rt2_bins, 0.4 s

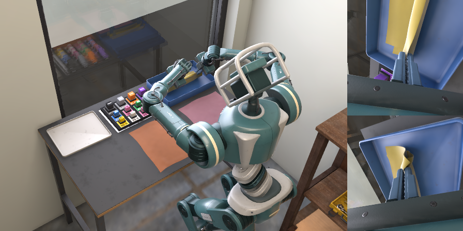R 608 -208 72, 48 2 -88, -88 -2 -48, 2. L 601 -17 74, 48 2 -88, -88 -3 -48, 2. Base. Camera -753 961 1493, 57 -43 -70, -57 -82 3

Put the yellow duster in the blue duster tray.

0 114 127 111 128 144 129 255 113 128 111 126 144 128 255 128 128 128
